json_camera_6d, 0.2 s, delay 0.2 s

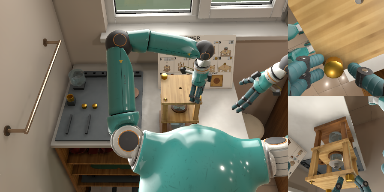R 384 -4 1124, -48 44 76, -35 70 -62, 126, tips 0 -75 146, 12 74 147, -12 74 147. L 225 -1 1164, 6 68 73, 49 -66 57, 33, tips 0 25 146, 12 -25 147, -12 -25 146. Base. Camera 1971, -4 -68 -74
{"right": {"position": [0.384, -0.004, 1.124], "rotation": [0.805, 0.563, 0.185, -0.349, 0.702, -0.621], "gripper": 0.126, "thumb": [0.000, -0.075, 0.146], "index": [0.012, 0.074, 0.147], "middle": [-0.012, 0.074, 0.147]}, "left": {"position": [0.225, -0.001, 1.164], "rotation": [-0.870, -0.324, 0.371, 0.489, -0.658, 0.573], "gripper": 0.033, "thumb": [0.000, 0.025, 0.146], "index": [0.012, -0.025, 0.147], "middle": [-0.012, -0.025, 0.146]}, "base": [0.000, 0.000, 0.000]}

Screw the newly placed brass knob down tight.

{"right": {"position": [0.385, -0.004, 1.124], "rotation": [0.805, 0.564, 0.184, -0.349, 0.701, -0.622], "gripper": 0.126, "thumb": [0.000, -0.075, 0.146], "index": [0.012, 0.074, 0.147], "middle": [-0.012, 0.074, 0.147]}, "left": {"position": [0.223, 0.000, 1.164], "rotation": [-0.894, 0.362, -0.264, -0.445, -0.649, 0.616], "gripper": 0.033, "thumb": [0.000, 0.025, 0.146], "index": [0.012, -0.024, 0.147], "middle": [-0.012, -0.025, 0.146]}, "base": [0.000, 0.000, 0.000]}
